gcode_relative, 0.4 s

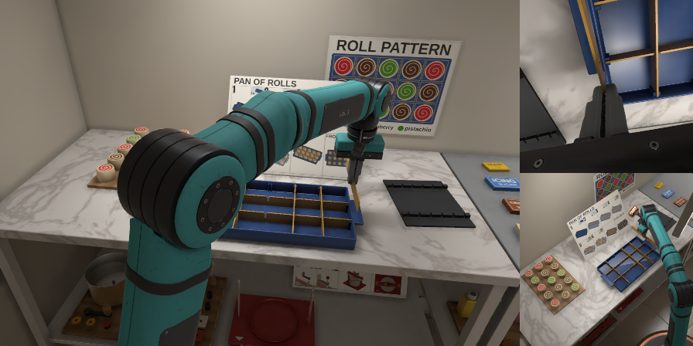R 664 -407 101, 3 0 -100, 1 100 0, 2. Base. Camera -149 -205 599, 85 4 -52, 6 -100 2

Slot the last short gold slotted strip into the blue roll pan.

G91 G1 X-18.1 Y93.8 Z0.7 A0.1 B-0.3 C-1.1 S0.1
